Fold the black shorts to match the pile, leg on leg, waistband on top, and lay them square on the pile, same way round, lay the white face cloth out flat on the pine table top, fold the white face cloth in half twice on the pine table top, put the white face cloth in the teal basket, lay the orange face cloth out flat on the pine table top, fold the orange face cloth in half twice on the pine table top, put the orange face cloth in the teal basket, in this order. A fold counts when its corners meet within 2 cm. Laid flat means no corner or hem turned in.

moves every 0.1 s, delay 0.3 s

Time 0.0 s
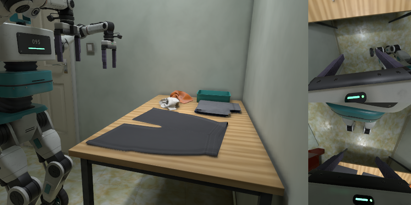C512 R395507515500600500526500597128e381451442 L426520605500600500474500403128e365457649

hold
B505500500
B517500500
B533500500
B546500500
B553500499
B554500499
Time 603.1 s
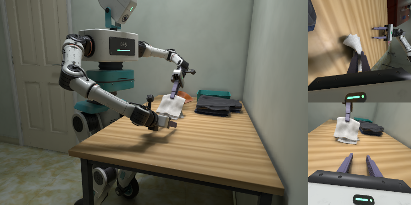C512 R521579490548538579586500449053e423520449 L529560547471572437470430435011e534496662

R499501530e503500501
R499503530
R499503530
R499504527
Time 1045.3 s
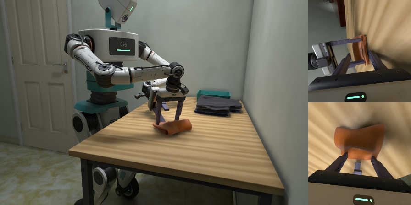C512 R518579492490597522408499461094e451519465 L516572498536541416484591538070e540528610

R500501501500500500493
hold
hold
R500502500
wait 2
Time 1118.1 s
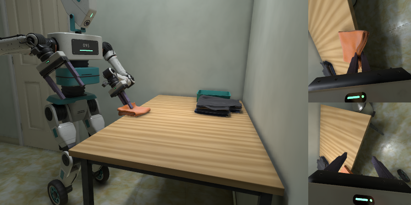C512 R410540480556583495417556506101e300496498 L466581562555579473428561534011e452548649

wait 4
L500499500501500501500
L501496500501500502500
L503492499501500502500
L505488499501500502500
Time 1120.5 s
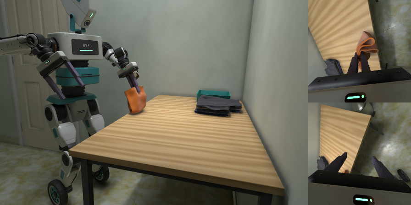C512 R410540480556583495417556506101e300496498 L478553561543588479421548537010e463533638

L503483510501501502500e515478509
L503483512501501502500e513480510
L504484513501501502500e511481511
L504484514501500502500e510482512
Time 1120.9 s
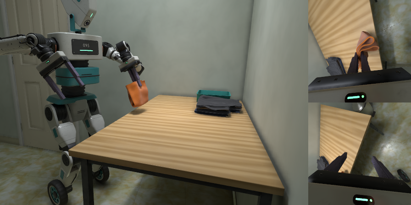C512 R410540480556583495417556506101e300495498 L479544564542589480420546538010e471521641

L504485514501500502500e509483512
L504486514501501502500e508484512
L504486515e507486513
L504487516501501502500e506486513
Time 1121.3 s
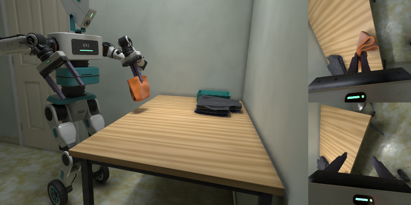C512 R410540480556583495417556506101e300495498 L481537570539590480419544540010e477513645

L504488514e506484514
L503491512e506483515
L502493509501500501500e505485513
L501495506e503490508
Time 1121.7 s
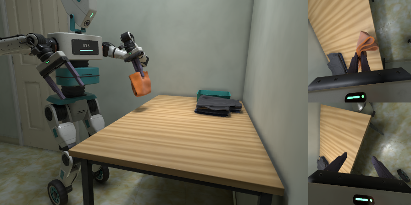C512 R410540480556583495417556506101e300496498 L483531576537591480419542541010e480506651

L501498503e501495503
hold
hold
hold
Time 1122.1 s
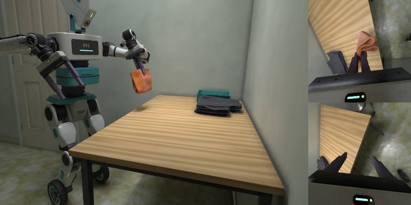C512 R410540480556583495417556506101e300496498 L484528580537591481419541541010e482500656

hold
hold
L499500500500501501500
hold
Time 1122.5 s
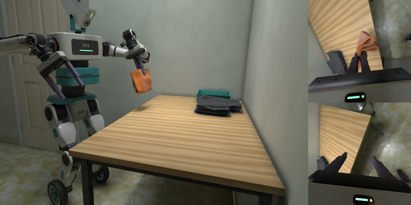C512 R410540480556583495417556506101e300496498 L484528581536591481419541541010e482500657

hold
hold
hold
hold
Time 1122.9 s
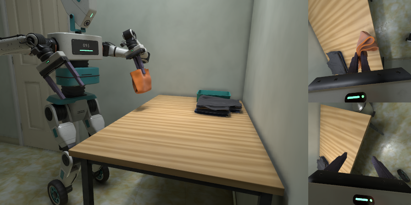C512 R410540480556583495417556506101e300496498 L484528581536591481419541542010e482500657

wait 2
B503500500
B511500500
L501500500 B522500500
B533500500
B543500501
B551500501
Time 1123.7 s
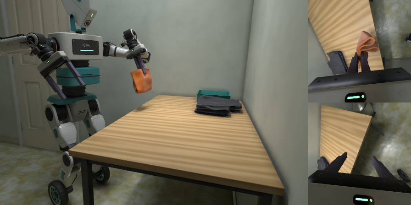C512 R412540478556583495417556506101e301496497 L486527579536591480419541542010e483500656

B557500501
B562500500
B565500500
B566500501
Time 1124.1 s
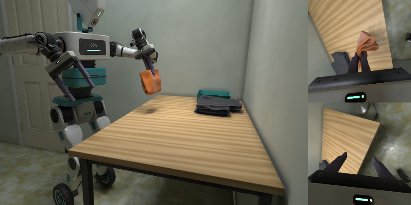C512 R428540466556583495417556506101e315496486 L502528568536591481419541542010e498500646

B565500501
B562500501
B558500501
B552500501
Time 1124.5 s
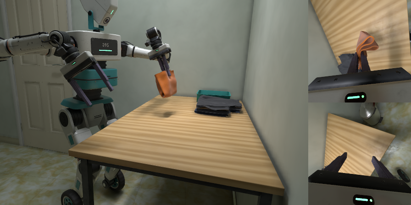C512 R452540449556583495417556506101e338496469 L525528551536591481419541542010e520500629

B544500500
B535500500
B525500500
B514500500
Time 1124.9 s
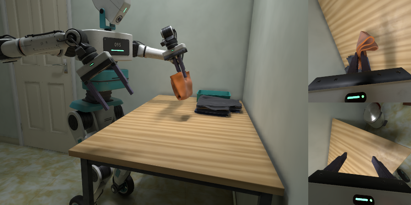C512 R472540434556583496417556505101e359496454 L545528536536591481419541541010e541500614

hold
hold
hold
hold
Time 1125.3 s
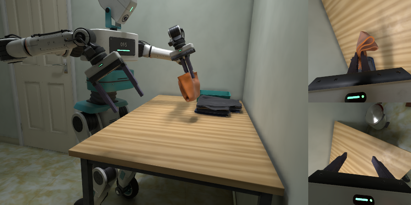C512 R480540429556583496417556505101e369496447 L553528530536591481418540541010e550500607

hold
hold
hold
hold
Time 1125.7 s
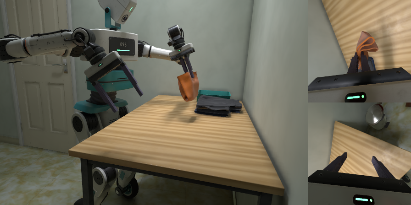C512 R479540429556583496417556505101e368496447 L553528531536591481419541541010e550500607

hold
hold
hold
hold
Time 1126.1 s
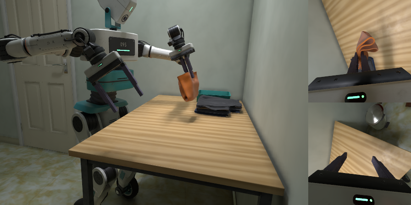C512 R479540429556583496417556505101e369496447 L553528531536591481419541541010e550500607

hold
hold
hold
hold
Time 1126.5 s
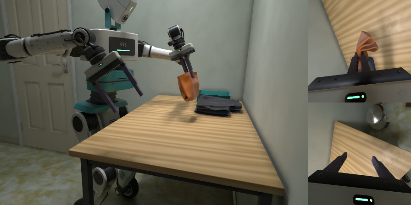C512 R479540429556583496417556505101e369496447 L553528531536591481419541541010e550500607

hold
hold
hold
hold
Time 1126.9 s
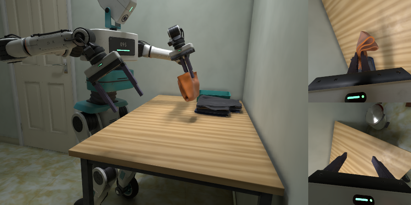C512 R479540429556583496417556505101e369496447 L553528531536591481419541541010e550500607

hold
hold
hold
hold
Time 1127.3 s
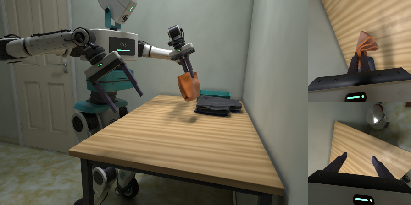C512 R479540429556583496417556505101e369496447 L553528531536591481419541541010e550500607

hold
hold
L501500503
L503499506e502492510
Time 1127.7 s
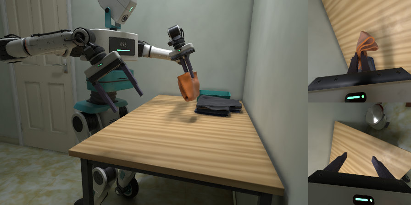C512 R479540429556583496417556505101e369496447 L553528531536591481419541541010e550500607

L506499511e502488516
L508498515501499501500e502487520
L510498519501498501500e501486523
L512498523e500486530
L514498527501498501500e498483533
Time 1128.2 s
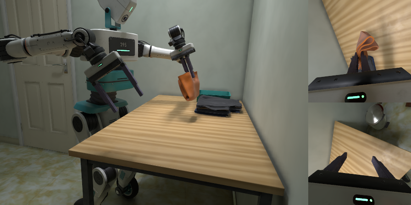C512 R479540429556583496417556505101e369496447 L554527533536591481419541541010e551497611

Re500500500 L515498529501498501500e495482535
L516497530501498501500e494487533
L517499530501498501500
L517499530501497501500
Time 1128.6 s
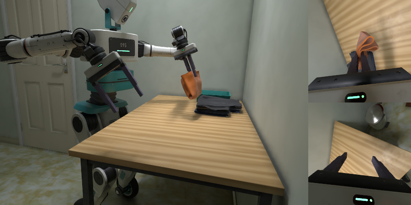C512 R479540429556583496417556505101e369496447 L559527543536592483417540539010e551491623

L517498530501497500500
L517498529501498500500
L517499529502498500500
L518499529502497501500
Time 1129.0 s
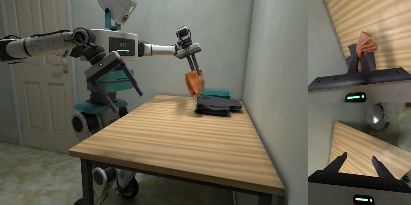C512 R479540429556583496417556505101e369496447 L567526556536592485416539537010e547488637

L518499529501497501500
L518499529501497500500
L518500529501497500500
L519500529
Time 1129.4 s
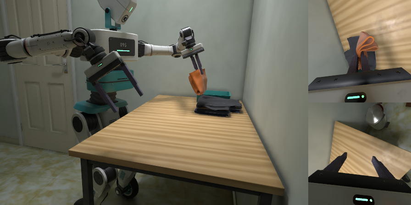C512 R479540429556583496417556505101e369496447 L575525569536592488415538535010e543488647

L519499529501498500500
L518499529501497500500
L519500528501497501500
L519500528501498501500
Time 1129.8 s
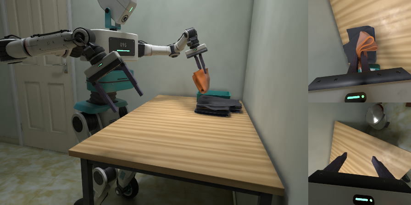C512 R479540429556583496417556505101e369496447 L583525581536593490413538533010e538488656

L518500528501498501500
L518500528
L519500528501498500500
L519500529
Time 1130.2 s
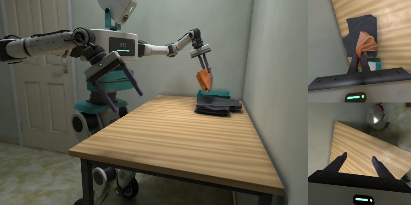C512 R479540429556583496417556505101e369496447 L591525593536593492412537531010e534488662

L518500528501498501500
L519501528
L519501528501498501500
L519501528
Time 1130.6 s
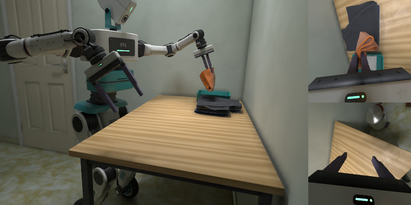C512 R479540429556583496417556505101e369496447 L600525606536593494411536529010e531487665

L519501527501498500500
L520501527501498501500
L520501527501498501500
L521501527
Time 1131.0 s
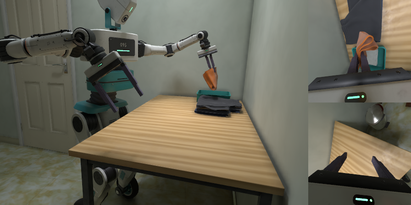C512 R479540429556583496417556505101e369496447 L608525618534594495410534528010e530487666

L521502527501498500500
L522502525501498501500e508498491
L523503524501498501500e511497488
L524503524501498500500e513498485
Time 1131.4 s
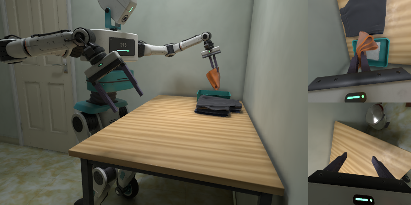C512 R479540429556583496417556505101e369496447 L617526630533594496409533526010e532488665

L525505522502497500500e515499480
Re499499500 L526509517502497501500e519496472
L525513512502497502500
L518518508502497502500
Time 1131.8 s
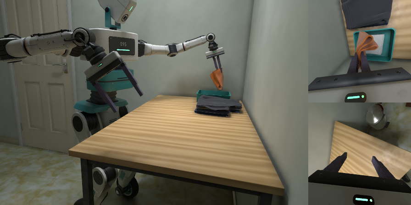C512 R479540429556583496417556505101e369495447 L627527641532595498408532525010e536487659

L510522503501498502500
L505522502
L503519501
L501513500
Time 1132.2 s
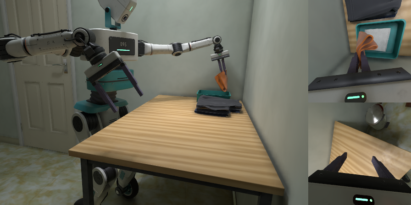C512 R479540429556583495417556505101e368495447 L637533646529596500407529522010e544485646

L500508499
L499504500
hold
L500500500
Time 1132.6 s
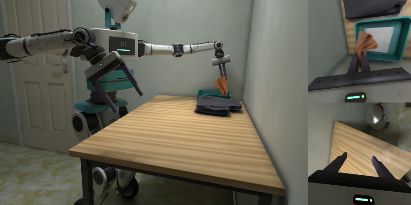C512 R479540429556583495417556505101e368495447 L639541647529596501406528521010e545488643

hold
hold
hold
hold
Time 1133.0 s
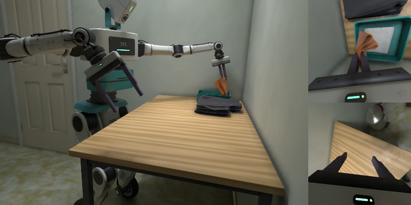C512 R479540429556583496417556505101e369495447 L639543647529596501406528521010e545488644

L499500500
hold
hold
hold
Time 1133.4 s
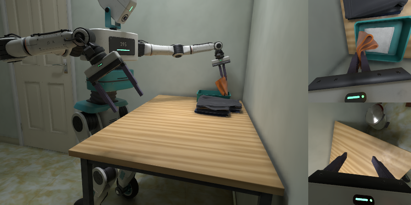C512 R479540429556583496417556505101e369495447 L639542647529596501406528521010e545488644

hold
hold
hold
hold
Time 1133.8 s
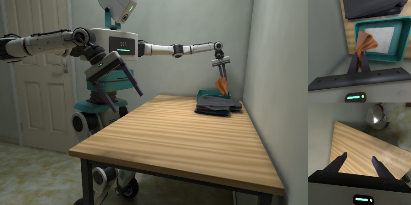C512 R479540429556583496417556505101e369495447 L639542647529596501406528521010e545488644

hold
hold
hold
hold
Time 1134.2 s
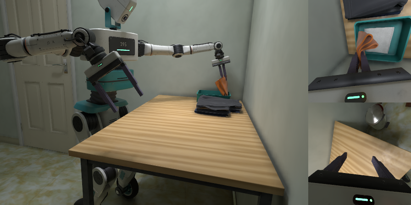C512 R479540429556583496417556505101e369495447 L639542647529596501406528521010e545488644

hold
hold
L499500499501500501500
L499500498502501501500
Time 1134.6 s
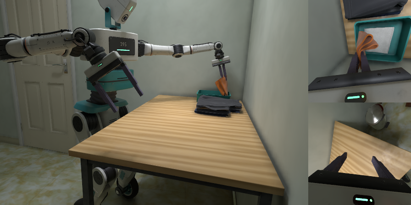C512 R479540429556583496417556505101e369495447 L639542647529596501406528521010e545488644

L499500497504502500500
L498500496505503500500
L498500496506503501500
L497500495507504501500
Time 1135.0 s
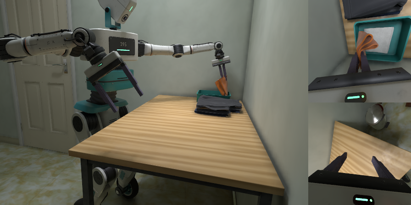C512 R479540429556583496417556505101e369495447 L639542646528596502406527522010e545488643

L497500494508505500500
L497501495508505500500
L498501494507505501500
L498500493507505501500
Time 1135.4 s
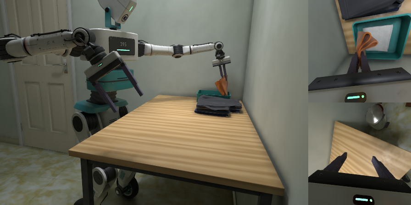C512 R479540429556583496417556505101e369495447 L638542644529595509408525530010e545489645

L498500494508505500500
L497500495508505500500
L498500495507505501500
L499500495506504501500
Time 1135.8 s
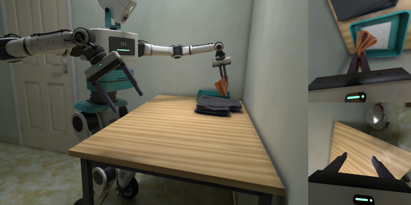C512 R479540429556583496417556505101e369495447 L637543642530594518410521539010e544490646

L499500496504503500500
L499500498503502500500
L499500500
hold
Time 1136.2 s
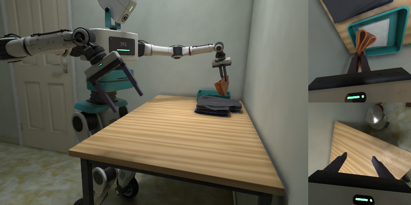C512 R479540429556583496417556505101e369495447 L636543639531591526413517547010e544491645

L500500500500501500500
hold
hold
hold
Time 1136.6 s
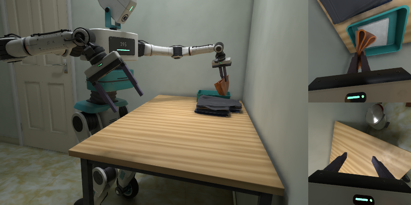C512 R479540429556583496417556505101e369495447 L636543639532591527414516548010e544491645

hold
hold
hold
hold
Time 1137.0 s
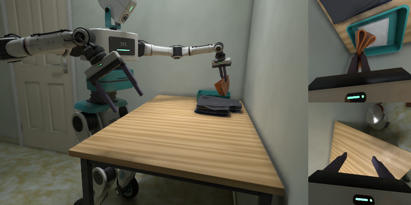C512 R479540429556583496417556505101e369495447 L636543639532591527414516549010e544491646

hold
hold
hold
hold
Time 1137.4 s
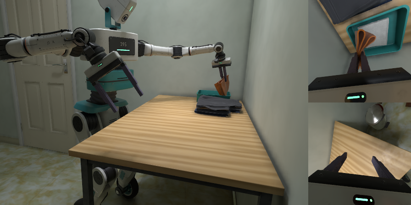C512 R479540429556583496417556505101e369495447 L636543639532591527414516549010e544491646

hold
hold
hold
hold
